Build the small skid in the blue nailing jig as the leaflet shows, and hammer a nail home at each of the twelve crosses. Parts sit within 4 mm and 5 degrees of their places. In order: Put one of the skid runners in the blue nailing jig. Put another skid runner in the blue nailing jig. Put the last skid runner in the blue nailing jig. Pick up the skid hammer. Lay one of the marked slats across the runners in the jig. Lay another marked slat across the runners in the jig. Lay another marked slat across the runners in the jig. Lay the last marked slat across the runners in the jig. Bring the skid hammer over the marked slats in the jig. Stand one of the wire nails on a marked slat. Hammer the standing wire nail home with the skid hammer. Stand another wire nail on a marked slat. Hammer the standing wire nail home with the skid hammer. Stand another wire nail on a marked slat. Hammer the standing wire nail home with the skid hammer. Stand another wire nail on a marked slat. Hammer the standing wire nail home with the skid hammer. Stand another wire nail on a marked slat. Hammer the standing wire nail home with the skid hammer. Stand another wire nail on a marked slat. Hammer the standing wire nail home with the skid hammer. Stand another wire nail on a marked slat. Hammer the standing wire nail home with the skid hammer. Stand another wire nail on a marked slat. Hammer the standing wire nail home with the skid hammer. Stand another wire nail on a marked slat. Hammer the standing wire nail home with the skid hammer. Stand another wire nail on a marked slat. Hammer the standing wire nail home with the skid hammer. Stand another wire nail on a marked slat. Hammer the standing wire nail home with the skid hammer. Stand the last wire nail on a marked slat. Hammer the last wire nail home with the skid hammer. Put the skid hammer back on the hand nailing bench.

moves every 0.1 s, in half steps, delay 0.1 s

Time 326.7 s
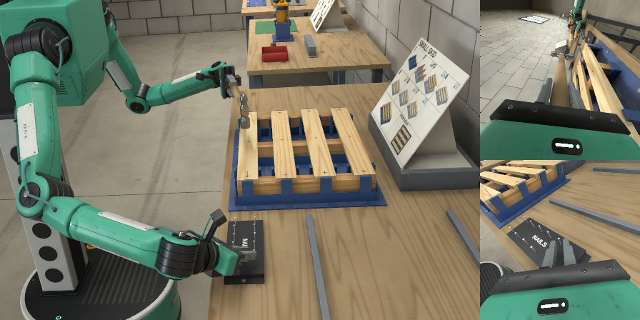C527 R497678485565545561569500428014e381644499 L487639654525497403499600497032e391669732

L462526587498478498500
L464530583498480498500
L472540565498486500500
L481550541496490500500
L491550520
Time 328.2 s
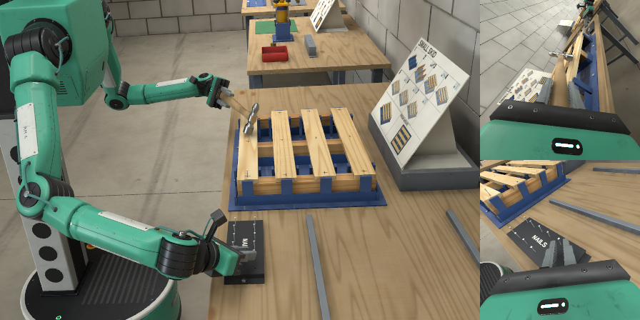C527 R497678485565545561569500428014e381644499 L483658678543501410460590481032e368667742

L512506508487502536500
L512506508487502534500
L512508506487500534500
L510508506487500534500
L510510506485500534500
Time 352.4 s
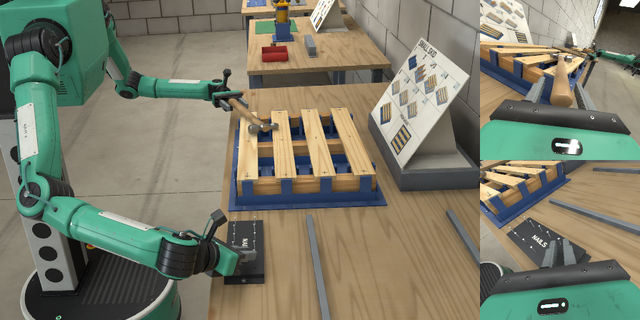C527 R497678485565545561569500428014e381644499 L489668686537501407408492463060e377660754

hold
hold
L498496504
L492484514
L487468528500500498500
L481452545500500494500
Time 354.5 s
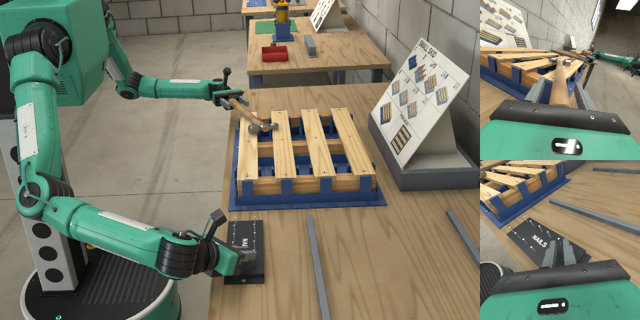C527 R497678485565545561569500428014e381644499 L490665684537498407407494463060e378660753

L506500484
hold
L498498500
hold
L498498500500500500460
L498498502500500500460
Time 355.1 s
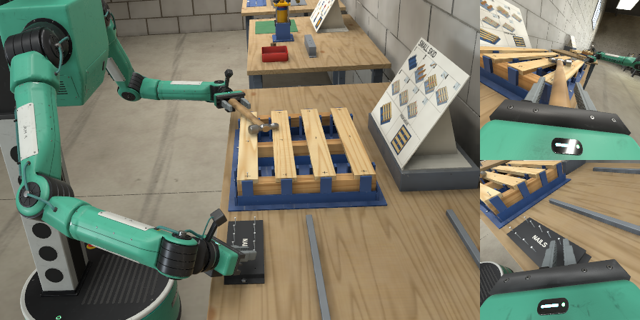C527 R497678485565545561569500428014e381644499 L491666680537498407407494463060e380662751

L498498502500500500460
L498498500500500500468
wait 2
L498498500500500498500
L498498500504500488500
L496494500507500478500
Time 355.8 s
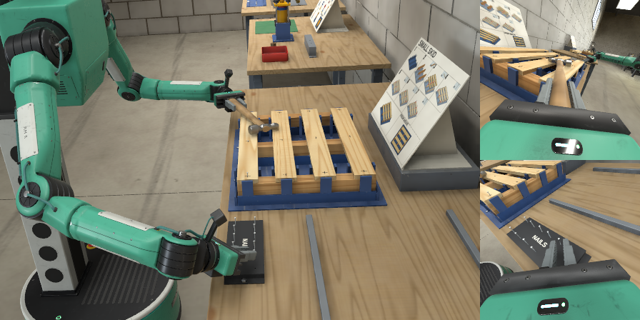C527 R497678485565545561569500428014e381644499 L491666680537498407407495463032e380662751

L494490500511500472500
L494484498515498466500
L492482498515498464500
L490482498515498464500
L490484498513500464500
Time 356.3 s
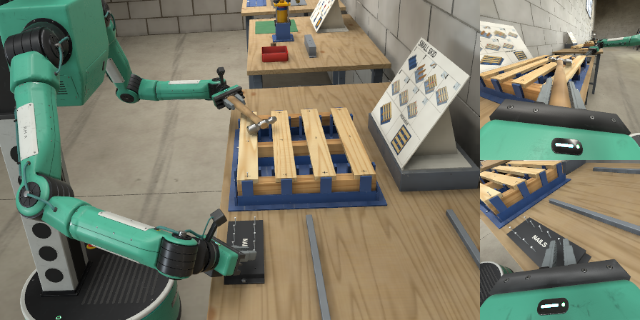C527 R497678485565545561569500428014e381644499 L490663680537498407410526464032e379663749

L490484498513500464500
L488486496513498464500
L486486496515498462500
L486486496513498464500
L486488496513500464500
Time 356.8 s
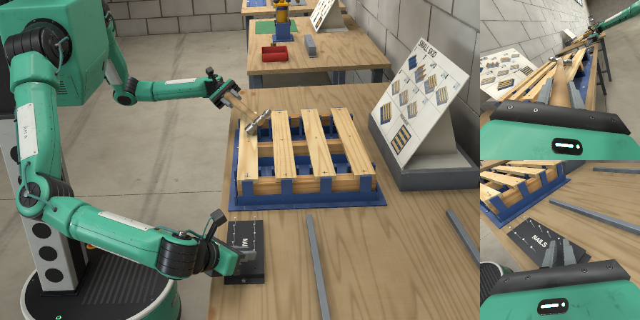C527 R497678485565545561569500428014e381644499 L487659679537499407426559470032e376665747

L484488496513500464500
L484490496513498464500
L484490494513498464500
L484490494513500464500
L482492494513500464500
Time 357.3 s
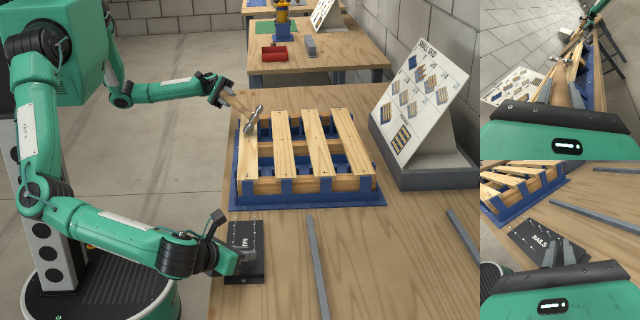C527 R497678485565545561569500428014e381644499 L483657677537499407450584479032e372667744

L482494494513498464500
L484496496511498466500
L484496496511500466500
L484498496511500468500
L484498496509500468500
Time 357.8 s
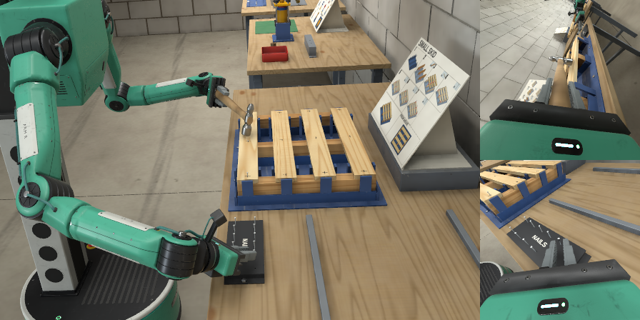C527 R497678485565545561569500428014e381644499 L479656675537499407481598491032e368668740

L486500496509500472500
L488496496507500476500
L492482498502500486500
L496464500
L498452502496500498500
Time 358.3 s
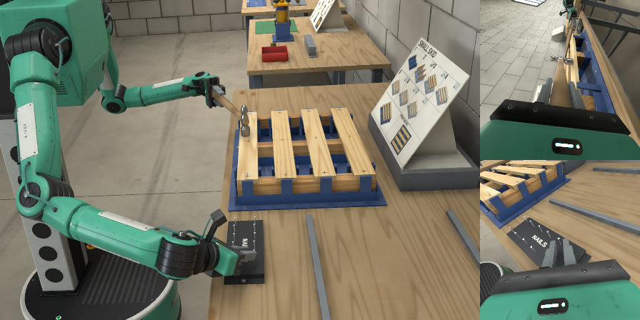C527 R497678485565545561569500428014e381644499 L476654674537500407500600500032e365669738

L498456502492500496500
L496472502
hold
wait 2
L498494500
L498494500492500496500
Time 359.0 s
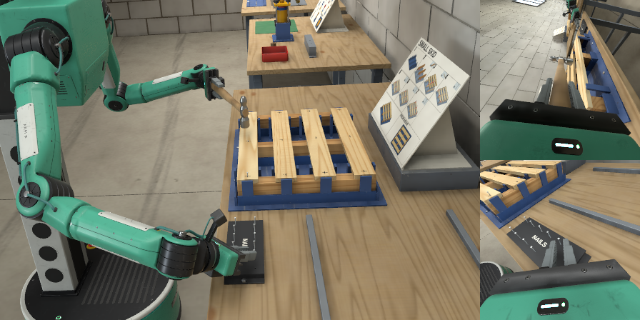C527 R497678485565545561569500428014e381644499 L476648674537499407500600499032e367668741

L498492500
hold
hold
hold
L500466500
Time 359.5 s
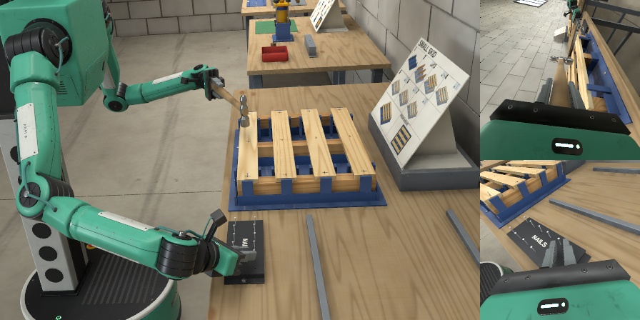C527 R497678485565545561569500428014e381644499 L476647674537498407501600499032e367668740

L502440492494502498500
L513438464492510496500
L528454431492518496500
L540470411492520498500
L541484405494522498500
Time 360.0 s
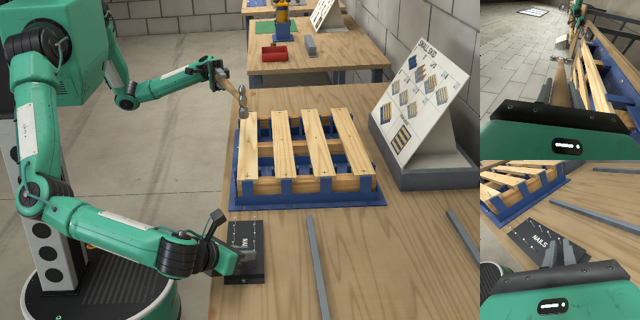C527 R497678485565545561569500427014e381644499 L481636664528498404501600498032e378668741

L539490403492522498500
L539492403492522498500
L539492401492522498500
L541490401492522498500
L541492403492522498500
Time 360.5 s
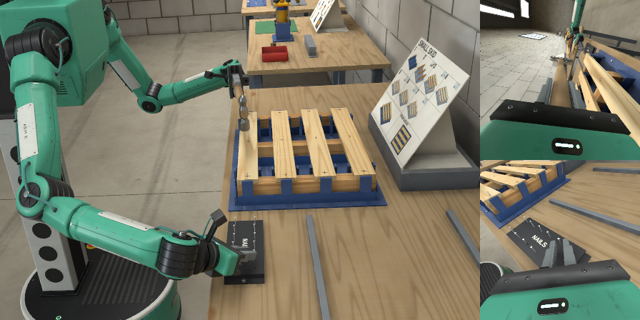C527 R497678485565545561569500427014e381644499 L492635637506497400500600497032e405666726

L541492403492522498500
L539494405492522500500
L538498411492520500500
L524518439492514500500
L511532470
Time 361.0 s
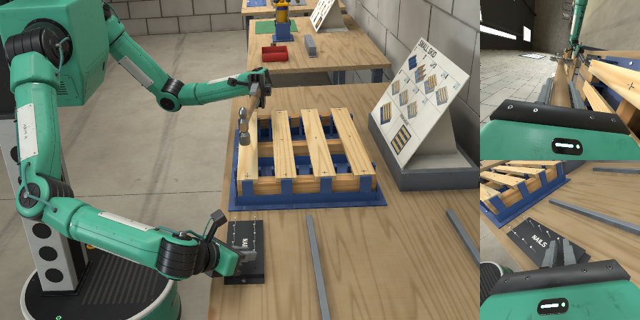C527 R497678485565545561569500427014e381644499 L504635611484495401500600495032e428658705

L502524494
L498504502494500500500
hold
L496494502494500502500
hold
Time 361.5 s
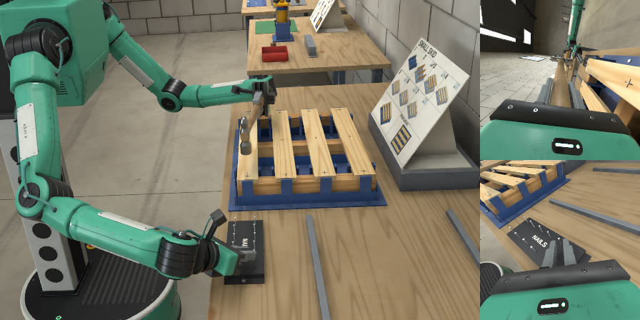C527 R497678485565545561569500427014e381644499 L505641609483495402500600495032e430657701

hold
L498494502
L498494502492500502500
L498478500
L494448500490500502500
L492426498486500502500
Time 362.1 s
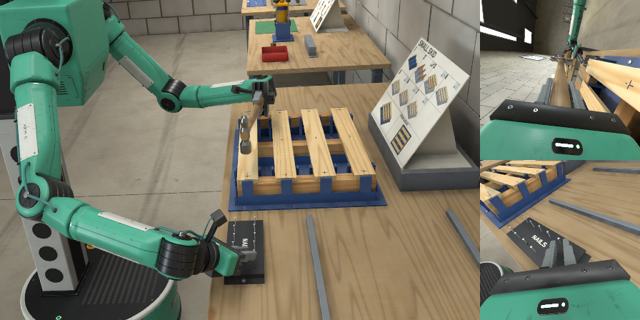C527 R497678485565545561569500428014e381645499 L505639609484494402499600495032e429657700

L492424498486502502500
L496526492514502498500
L500704486564500488500e515484536
L500670496e509490532
L498404512468500505500e500502488
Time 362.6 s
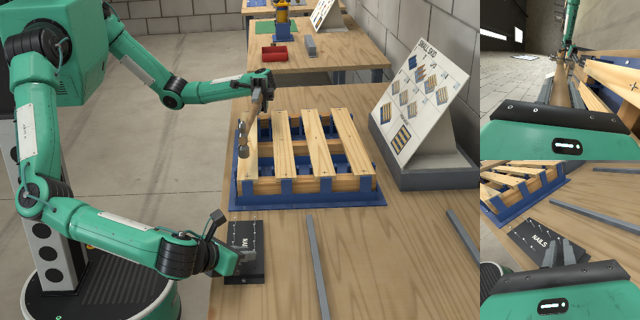C527 R497678485565545561569500428014e381644499 L504647606483513402502599513032e432654704

L496376510470498507500e506498492
L498588498538500491500e514486516
L498642500544500493500e506494514
L500408512472500505500e502502486
L498378510468500507500e504500488
